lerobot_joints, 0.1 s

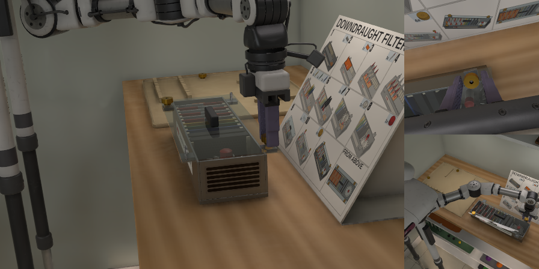R joints 30 95 92 48 85 91 -80, 640 -558 899, 1 -1 -100, 2 -100 1, 34. Torso joints 603. Base. Camera 393 -1544 1232, 12 94 -30, 99 -15 -6
{"j1.pos": 30.3, "j2.pos": 94.6, "j3.pos": 92.2, "j4.pos": 48.2, "j5.pos": 85.3, "j6.pos": 90.9, "j7.pos": -79.6, "grip.pos": 31, "t1.pos": 603.1, "forward.pos": 0.0, "left.pos": 0.0, "turn_left.pos": 0.0}

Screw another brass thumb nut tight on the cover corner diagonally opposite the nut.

{"j1.pos": 30.4, "j2.pos": 95.0, "j3.pos": 93.0, "j4.pos": 48.1, "j5.pos": 84.7, "j6.pos": 90.8, "j7.pos": -110.6, "grip.pos": 31, "t1.pos": 603.0, "forward.pos": -0.1, "left.pos": 0.0, "turn_left.pos": 0.0}
